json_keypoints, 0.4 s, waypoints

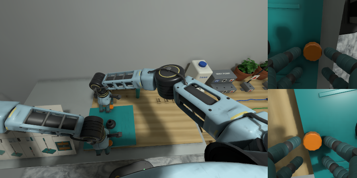R 486 45 86, 0 0 -100, -94 35 0, 34, tips 19 -25 131, 19 25 131, -19 24 130, -19 -24 131. L 284 83 86, 0 0 -100, -99 15 0, 34, tips 19 25 131, 19 -25 131, -19 -24 131, -19 24 131. Base. Camera 127 -18 685, 59 -16 -79, -26 -97 0
{"right": {"points": [486.6, 45.4, 206.3, 511.5, 35.8, 86.2, 461.0, 54.4, 86.3], "thumb": [18.5, -24.9, 130.8], "index": [18.6, 25.2, 130.8], "middle": [-18.6, 23.7, 130.4], "ring": [-18.6, -23.7, 130.6]}, "left": {"points": [283.7, 83.2, 206.4, 257.0, 87.3, 86.3, 310.9, 79.2, 86.5], "thumb": [18.7, 25.4, 131.3], "index": [18.6, -25.2, 131.2], "middle": [-18.6, -24.0, 130.9], "ring": [-18.6, 23.7, 130.8]}, "base": [0.0, 0.0, 0.000]}

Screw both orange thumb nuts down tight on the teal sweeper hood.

{"right": {"points": [468.8, 42.2, 207.1, 489.7, 58.6, 87.0, 447.8, 25.6, 87.1], "thumb": [18.5, -24.6, 130.7], "index": [18.6, 24.8, 130.8], "middle": [-18.6, 24.9, 131.0], "ring": [-18.6, -24.9, 131.2]}, "left": {"points": [268.0, 77.8, 206.7, 250.1, 57.3, 86.8, 285.6, 98.3, 86.7], "thumb": [18.7, 25.1, 131.3], "index": [18.6, -24.8, 131.2], "middle": [-18.6, -24.0, 130.3], "ring": [-18.6, 24.5, 131.0]}, "base": [0.0, 0.1, 0.000]}
